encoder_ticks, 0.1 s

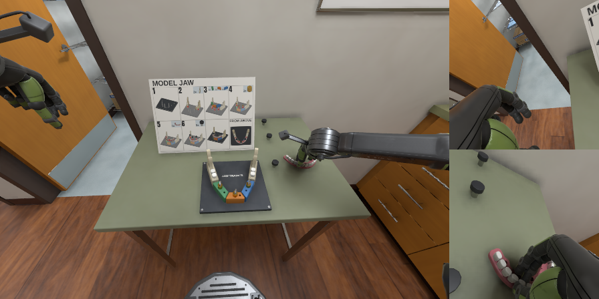R joints 108 59 -125 114 -129 69 -82, 498 -318 886, 1 0 -100, 86 -51 1, 6, tips 15 36 124, 23 62 126, 8 53 125, -10 40 59, -21 40 54. L joints 131 70 -96 112 79 -101 65, 434 370 1156, 1 1 -100, -86 -50 -2, 40, tips 15 -19 125, 24 -74 126, 6 -74 125, -10 -40 66, -22 -39 59. Torso joints 382. Base. Head -3 44. Camera 104 -3 1354, 72 -3 -70, -5 -100 0
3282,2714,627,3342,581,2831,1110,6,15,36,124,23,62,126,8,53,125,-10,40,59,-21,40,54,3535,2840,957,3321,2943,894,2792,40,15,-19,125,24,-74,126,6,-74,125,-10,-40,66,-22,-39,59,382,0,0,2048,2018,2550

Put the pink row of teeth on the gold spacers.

3319,2721,646,3375,618,2872,1097,0,18,59,115,21,48,121,6,42,119,-10,41,58,-21,41,52,3536,2841,957,3322,2943,893,2792,40,15,-19,125,24,-75,126,6,-75,126,-10,-41,66,-22,-40,59,382,0,0,2048,2019,2550
